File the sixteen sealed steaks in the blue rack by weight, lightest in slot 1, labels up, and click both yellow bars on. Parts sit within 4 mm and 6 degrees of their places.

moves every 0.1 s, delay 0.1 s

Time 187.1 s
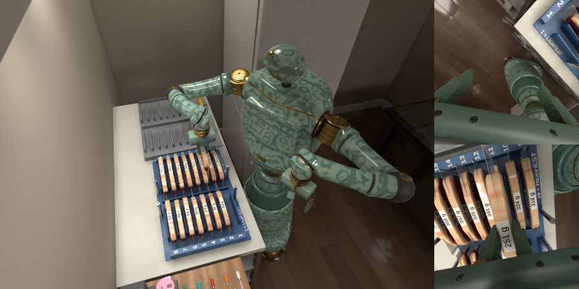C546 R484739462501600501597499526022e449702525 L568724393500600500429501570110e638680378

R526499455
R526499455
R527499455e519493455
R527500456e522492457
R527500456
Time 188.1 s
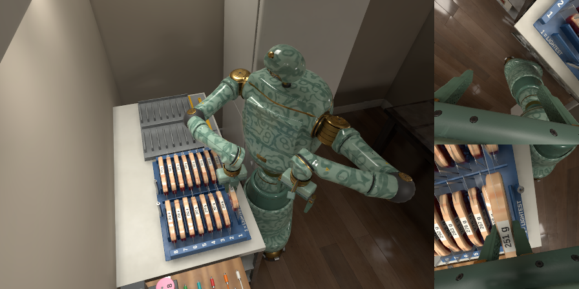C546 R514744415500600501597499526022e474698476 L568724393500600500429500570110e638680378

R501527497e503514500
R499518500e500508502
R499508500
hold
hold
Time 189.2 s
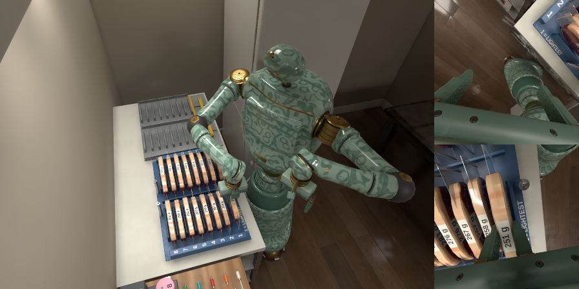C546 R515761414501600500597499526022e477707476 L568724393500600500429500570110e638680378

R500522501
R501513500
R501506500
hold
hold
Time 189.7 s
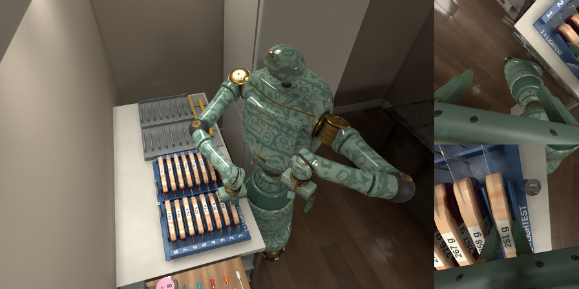C546 R515770414501600501597499526022e479713476 L568724393500600500429500570110e638680378

R500499500
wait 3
R500500501500500500510
R500500501500500500504
hold
hold
R500496500500500500504
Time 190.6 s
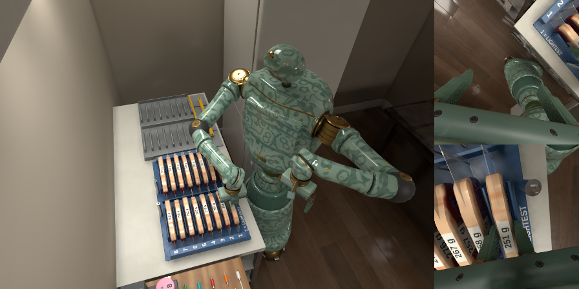C546 R515770414501600501597499526026e479713477 L568724393500600500429500570110e638680378

R500489500
R500479501
R499466503
R495460510
R486467522
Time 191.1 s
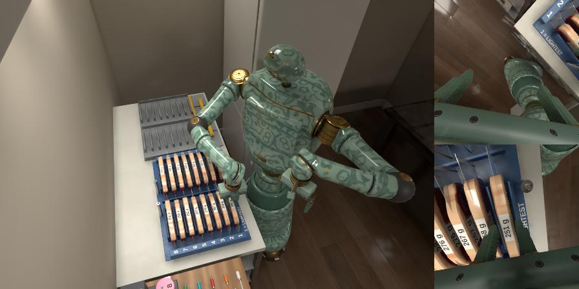C546 R514761414501600500597499526030e477707476 L568724393500600500429500570110e638680378

R479477533
R474488541e469497535
R472495545501499500500e470502541
R471499546
R472500546
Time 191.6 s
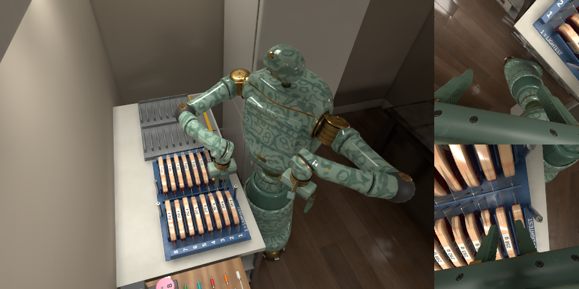C546 R502750432501600500596499527030e461702491 L568724393500600500429500570110e638680378

R473501548
R473501548501499500500
R474501548
R475501549501499500500
R476500549501498500500
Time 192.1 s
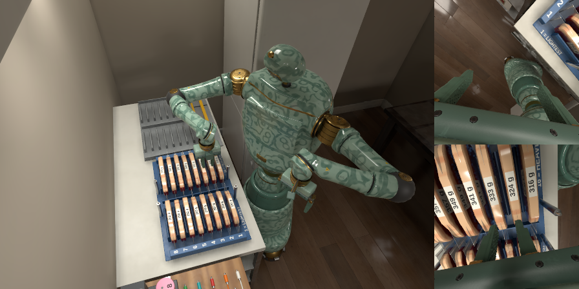C546 R487749457501600500596499528030e450701519 L568724393500600500429500570110e639680378

R476500549
R477501549501499500500
R478501550501498500500
R479500550500498500500
R480500550500498500500
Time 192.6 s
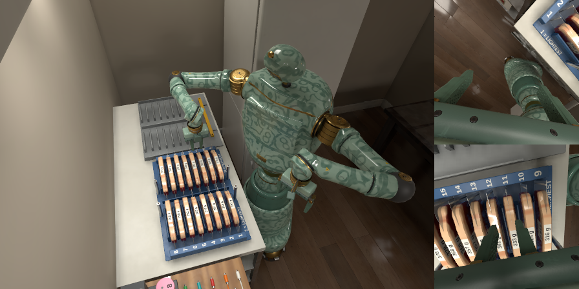C546 R473750484501600500595499531030e449697552 L568724393500600500429500570110e639680378

R480500551501498500500
R481500550501498500500
R482500551501498500500
R483499551501498500500
R483499550501498500500
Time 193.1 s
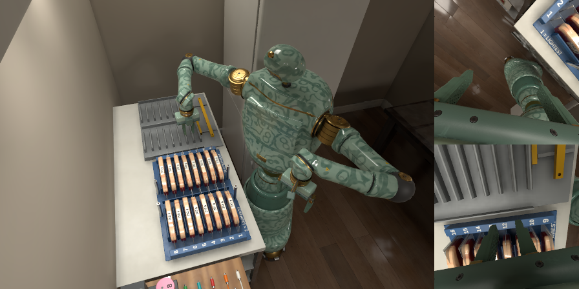C546 R461750511501600500594499535030e464691584 L568724394500600500429500570110e639680378

R484500550500498500500
R485500552500498500500
R486499552501498500500
R486499551501498500500e535489518
R486500551e533492515
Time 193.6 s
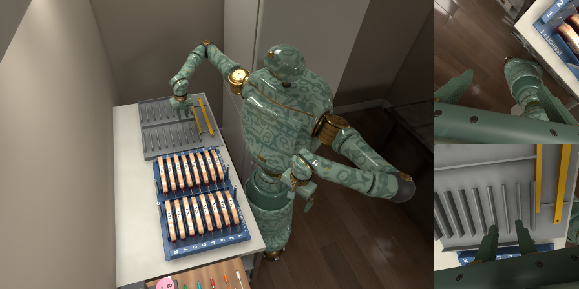C546 R452749540501600500592499539030e486683602 L568724394500600500429500570110e638680378

R487500552501499501500e530492512
R488499552501498501500e526492509
R489500552500498500500e522493506
R490500552e518494504
R490500552501499500500e515495503
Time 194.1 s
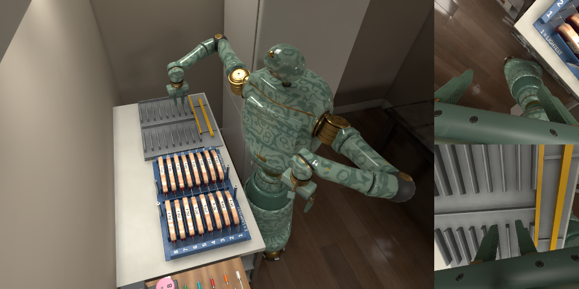C546 R444749569500600500591500541030e502678609 L568724394500600500429500570110e638680378

R491500552e511496502
R492500552e506498501
R492500552500499500500e504499501
R492500553
R493500552
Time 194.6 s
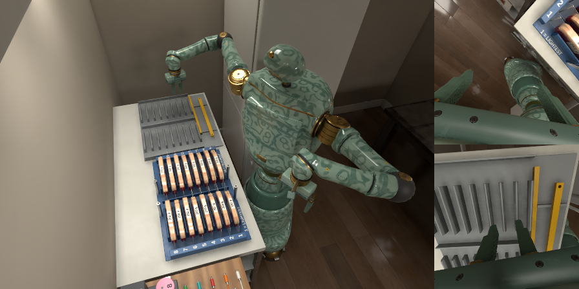C546 R439749597501600500590500543030e507677610 L568724394500600500429500570110e638680378

R494500547
R495500539e493505499
R496500527
R497500515
hold
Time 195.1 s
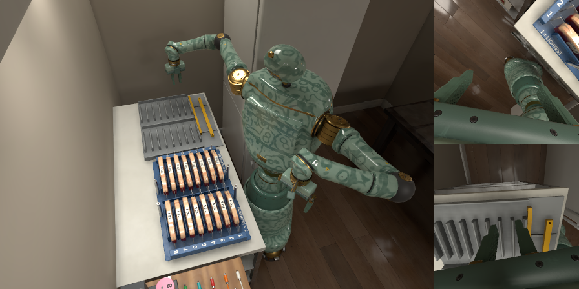C546 R435749621500600499590500543030e504678609 L568724394500600500429500570110e638680378

R500500501
hold
hold
B501502499
B503508497
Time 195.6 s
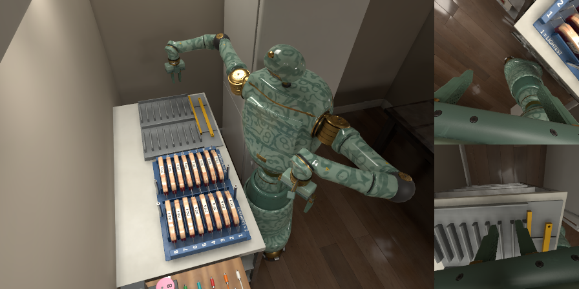C546 R435749623500600500590500543030e504678609 L568724394500600500429500570110e638680378

B508518494
B513528490
B517537486
B521546483
B523552481
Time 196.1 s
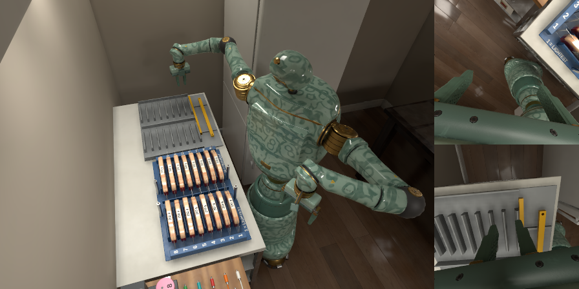C546 R445749613501600500592500540030e512678599 L570724380500600500431501573110e639680364

B525556480
B526558479
B527557479
B526555480
R499500501 B524552481
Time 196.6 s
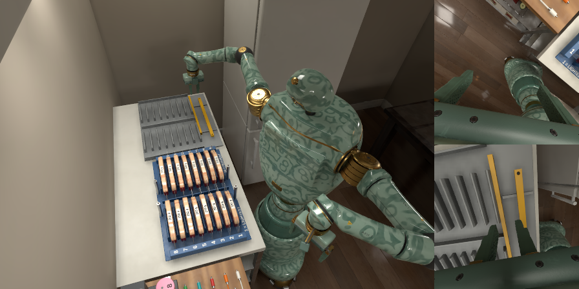C546 R466749591500600500595500532030e531678573 L572724348500600500437500578110e640680328

B520546483
B517539486
B513530490
B509520493
B504509496
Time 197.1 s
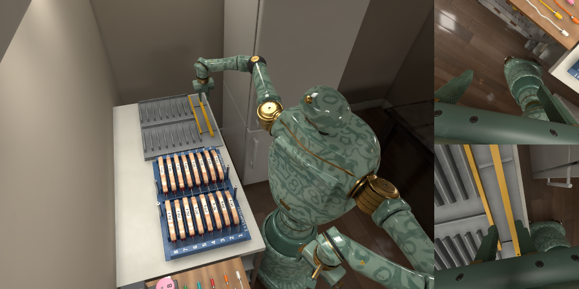C546 R480749574500600500596500527030e545678551 L573725326500600500442500581110e639680300

hold
hold
hold
hold
hold
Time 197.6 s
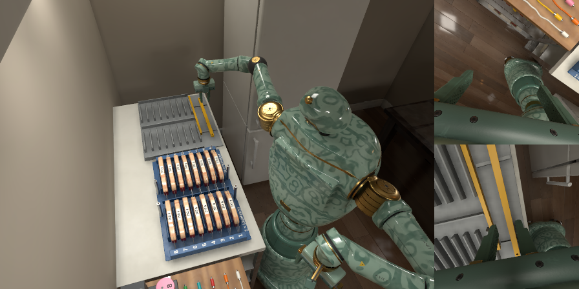C546 R480749574500600500596500526030e546678549 L572724325500600500442500581110e639680298

hold
hold
hold
hold
R499505501
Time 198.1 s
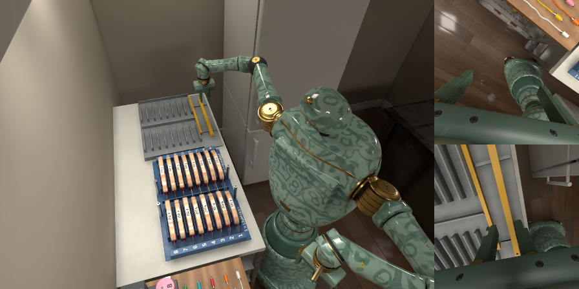C546 R480749574500600500596500527030e546678549 L572724325500600500442500581110e639680298

R498513503
R498525502
R500535501
R500536500
R500532500e497517500
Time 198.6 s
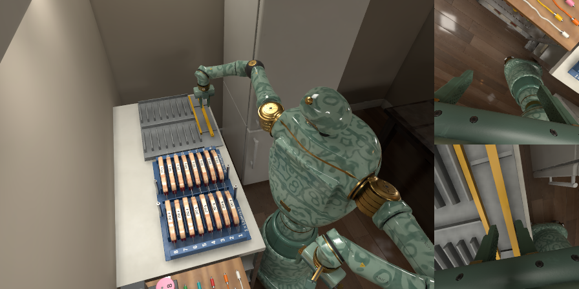C546 R480762575501600500596499526030e543683549 L572724325500600500442500581110e639680298

R500523500
R500513500
R501505500
hold
hold
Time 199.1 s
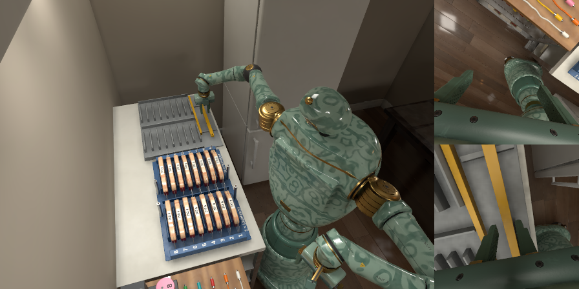C546 R480771575500600500596500526030e541688549 L572724325500600500442500581110e639680298

R500500500
R500501500
R501505500501499501500
R502511500
R502515500500500500500
R500516501
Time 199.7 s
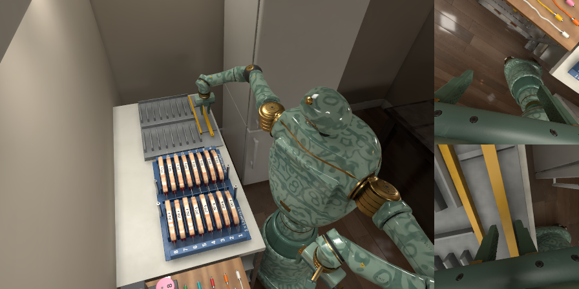C546 R480774575500600501596500527030e542689549 L572724325500600500442500581110e639680298

R500513500
R500508500
hold
hold
R500499500500500500470
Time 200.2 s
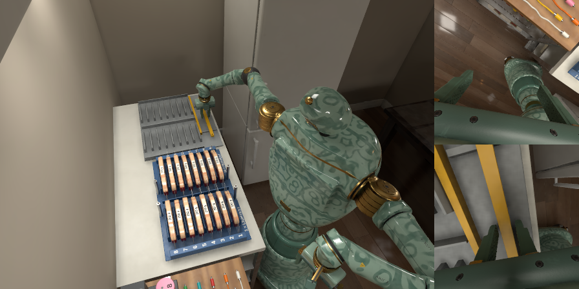C546 R480779575500600501596500527030e540692549 L572724325500600500442500581110e639680298

hold
hold
hold
R501499500
R501491500
R500481500
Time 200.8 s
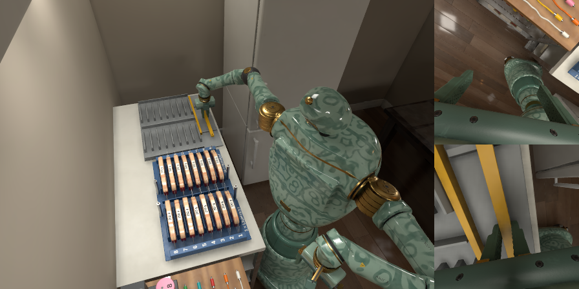C546 R480779575500600501596500527017e540692549 L572724325500600500442500581110e639680298

R500467497e511486501
R500456492e515481501
R501456479500499500500e517477500
R500462466500496500500e515478499
R499472456499492500500e511483499
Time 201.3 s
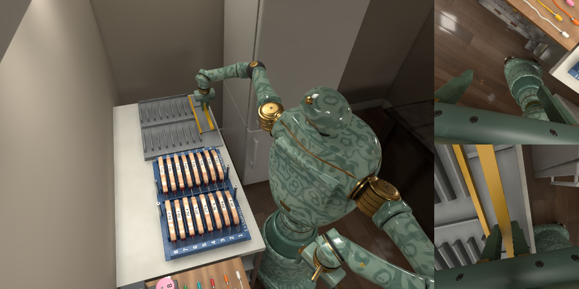C546 R480761570500600501596500528017e546683549 L572724325500600500442500581110e638680298

R498480451499488500500e507488499
R498487448499485499500e503492499
R499491446499483499500
R498494445499482500500
R498496445499482500500
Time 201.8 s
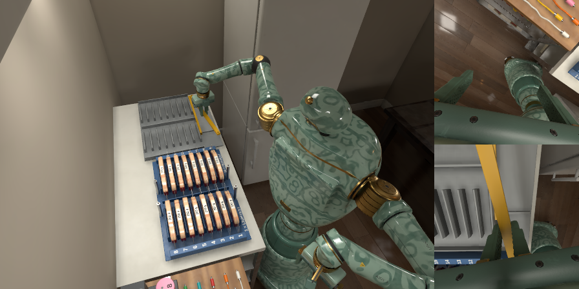C546 R480751543500600501587499550017e549676549 L572724325500600500442500581110e639680298

R498498445499482500500e485502499
R498500445499482500500e481506499
R499500445499482500500e476506497
R499500446500481500500e472506496
R498500446500482500500e467508494
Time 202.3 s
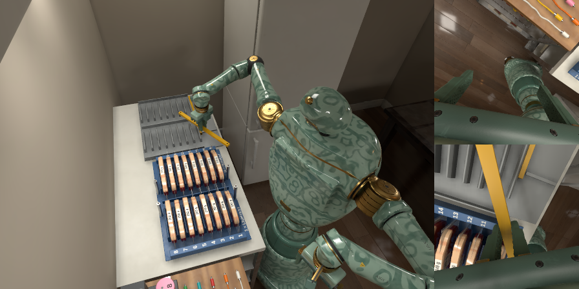C546 R480750513500600501565500576017e540676548 L572724325500600500442500581110e638680298

R498500446499482499500e465510493
R499500446499482499500
R498499447499482500500
R498499447499482500500
R499500446500483500500
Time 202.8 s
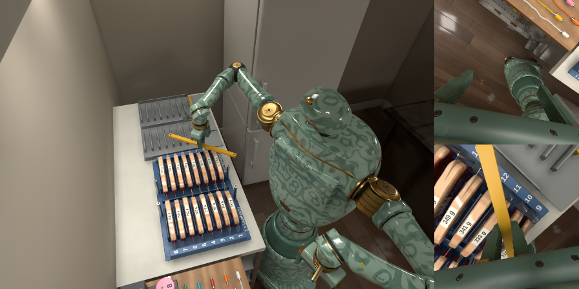C546 R479750483500600500534499594017e520682541 L572724325500600500442500581110e638680298

R498500446500482500500
R498499446499482500500
R498499446499482500500
R499500446500482500500e462519456
R498500446500483500500
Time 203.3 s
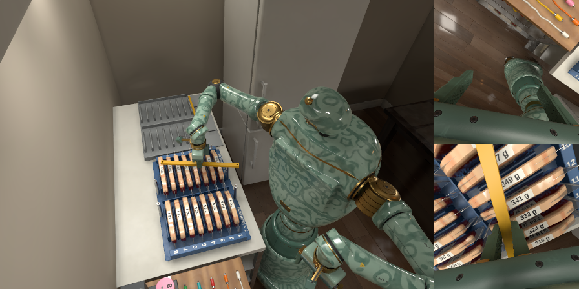C546 R479750453501600500500500600017e496696523 L572724325500600500442500581110e638680298

R498499447499484501500
R499500451499488500500
R499501456499492500500
R500503469
R500503482499499501500
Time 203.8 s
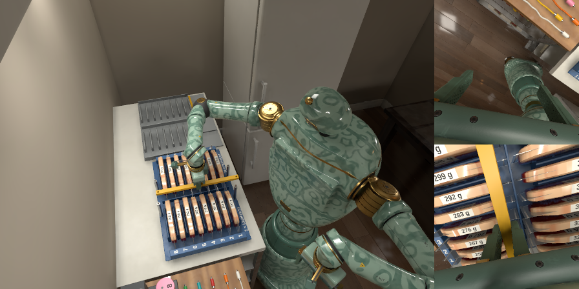C546 R479751425501600500474500597017e481702497 L572724325500600500442500581110e638680298

R500502493
R500500499500500500500
hold
hold
R501503500
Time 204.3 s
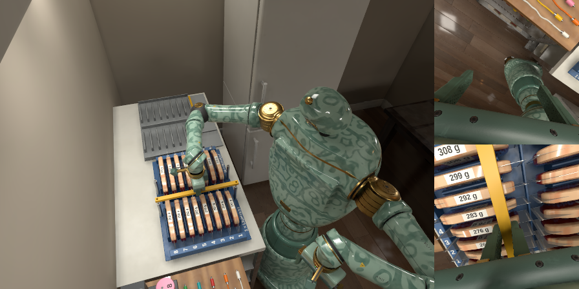C546 R479752420501600500473500596017e480703492 L572724325500600500442500581110e639680298

R501507500
R500507500
R500505500
R500504500
R500502500
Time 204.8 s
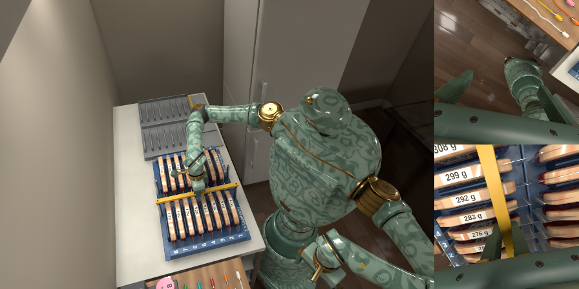C546 R479755420501600500473500596017e480704492 L572724325500600500442500581110e639680298

hold
hold
R501504500
R501508500
R500509500
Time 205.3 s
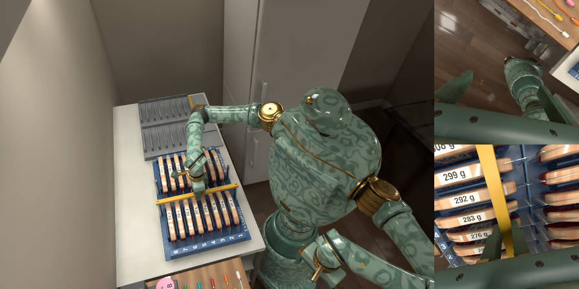C546 R479757420501600500473500596017e480705492 L572724325500600500442500581110e639680298

R500511500
R500513500
R500515500
hold
R501515500
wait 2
R501509500
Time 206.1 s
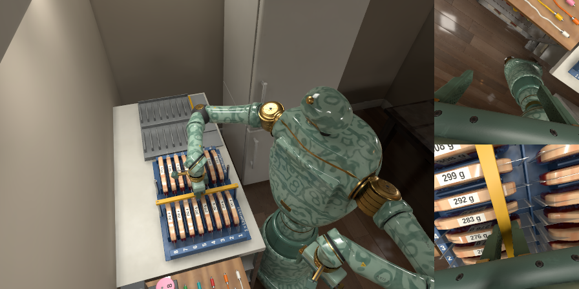C546 R478757420500600500474500596017e480705492 L573724325500600500442500581110e638680298

R501503500
R501500500
R501498500
hold
hold
R501499500500500500500
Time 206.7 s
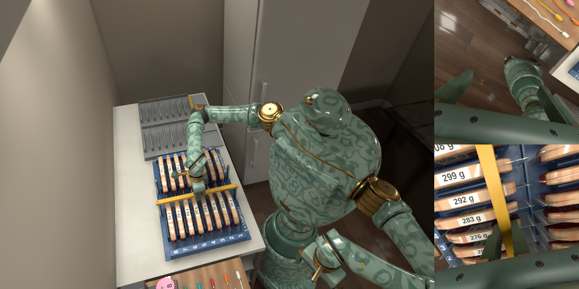C546 R478757420500600500474500596017e480705492 L572724325500600500442500581110e639680298

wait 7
R501499500500500500510
R501499500500500500509
hold
R500500501
R500498501500500500504
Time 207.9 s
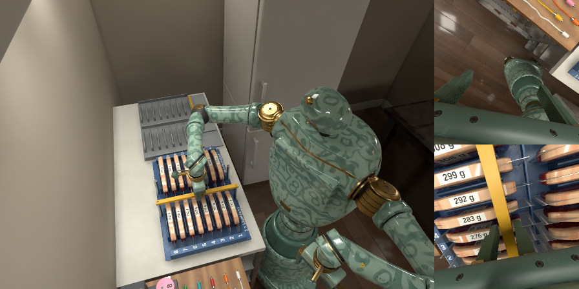C546 R479757420500600500474500596026e480705492 L572724325500600500442500581110e639680298

R500490500500500499500
R500479502
R500470509
R500467519500501500500
R498475534501504500500
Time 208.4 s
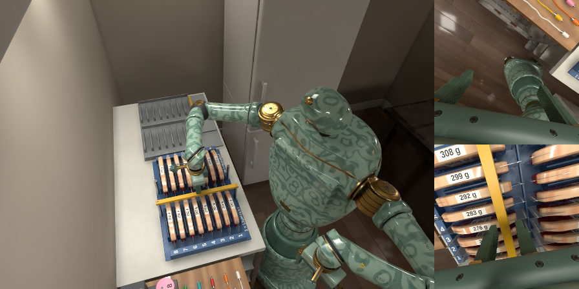C546 R478746422501600500474501597030e480700494 L572724325500600500442500581110e639680298

R497485547501508500500
R496493553500513500500
R496498555500516500500
R497500556500517499500
R497500554500518499500
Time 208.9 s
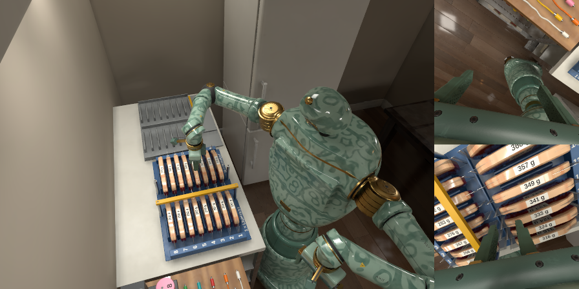C546 R476741449500600499495501600030e491694517 L572724325500600500442500581110e639680298

R496500554501518500500
R496500555501517500500
R496500555501517500500
R496499555501518500500
R496499554500518500500
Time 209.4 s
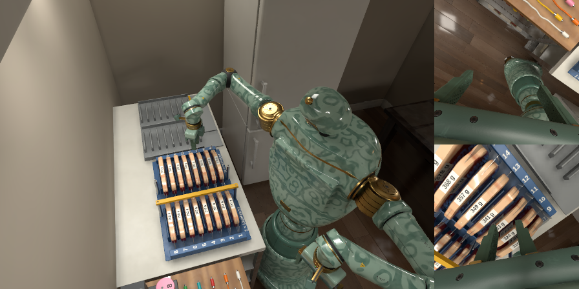C546 R473741480500600500529500596030e512687538 L572724325500600500442500581110e639680298

R496500554500518500500e535492515
R496500555501518500500e532495512
R496500555501518500500e528495509
R496500554501517500500e524495507
R496500555501517500500e520496505
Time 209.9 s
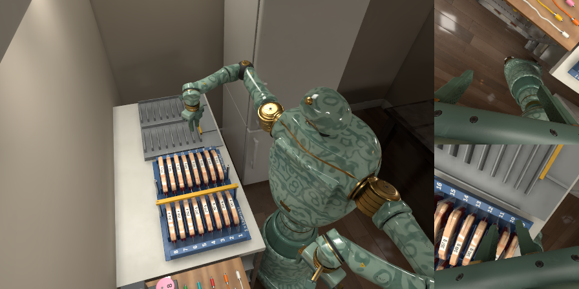C546 R470740510500600500560500580030e531682546 L572724325500600500442500581110e639680298

R496500555501518500500e515496503
R496501554500518500500e511498502
R496503553500517500500e506500501
R496506554501517500500e503503501
R496508554501517500500
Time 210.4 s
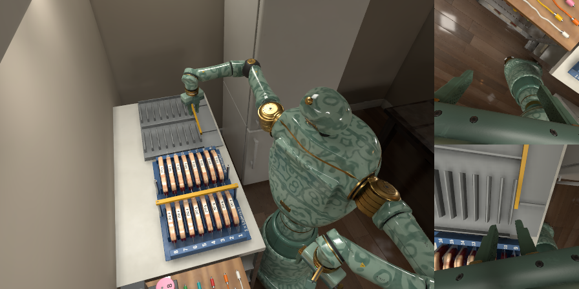C546 R467741540501600499583500555030e538680548 L572724325500600500442500581110e639680298

R495512553501517500500
R495517551501515500500
R495522549501513500500
R496529543501509500500e479518496
R496536537501506501500
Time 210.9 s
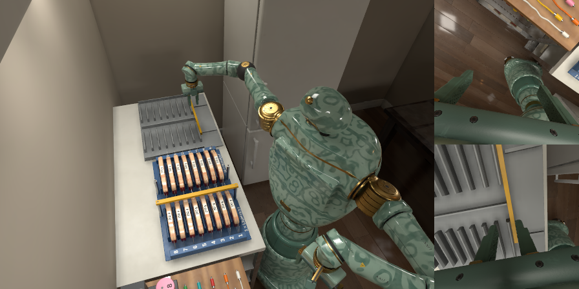C546 R465751569501600499596499529030e533684547 L572724325500600500442500581110e639680298

R496540526
R497539515
R497529506501500500500
R498517502
R499507501
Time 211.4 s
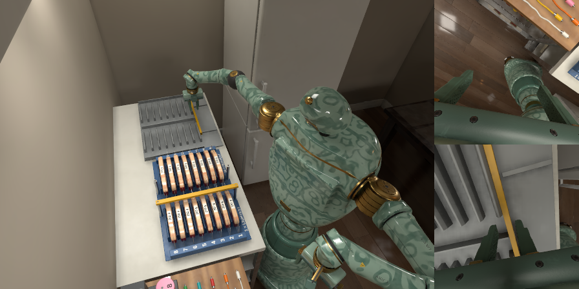C546 R463770580500600500597500525030e522693543 L572724325500600500442500581110e639680298

hold
hold
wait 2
R503505497505499501500
R505509494510499502500
R503513496511499503500
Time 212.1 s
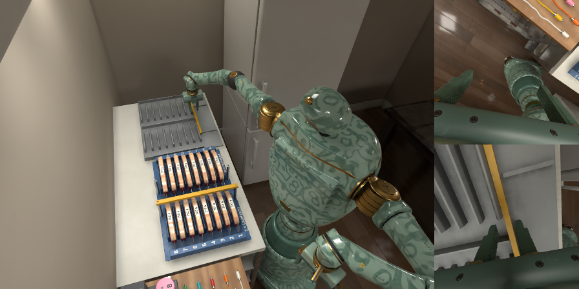C546 R464772579500600503597499526030e523693544 L572724325500600500442500581110e639680298

R501516499510499503500e510505504
R499514500e503507501
R500509500e501503499
hold
hold
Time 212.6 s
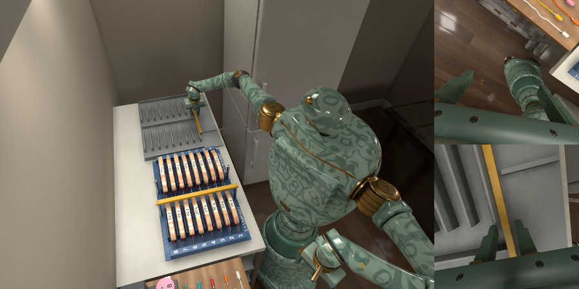C546 R464779578496599517596500527030e528694545 L572724325500600500442500581110e639680298

R500500500500500500479
hold
hold
R500499500500500500497
hold
R500496500500500500497
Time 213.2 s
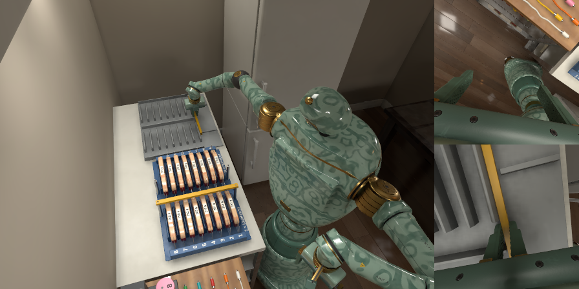C546 R464779578496599516596500527012e528694545 L572724325500600500442500581110e639680298

R501492500500500501504
R505491501500500502500
R508493502500500503500
R507495502498500506500
R505498501497500509500
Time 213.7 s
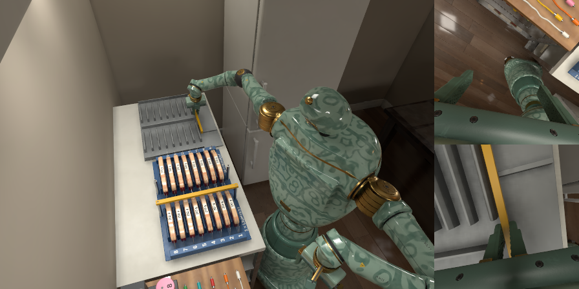C546 R466776579493598517596502527012e532693547 L572724325500600500442500581110e639680298

R504499501497500511500
R504499501497500511500
R504500501497500511500
R504500500497500511500
R504499500497500512500
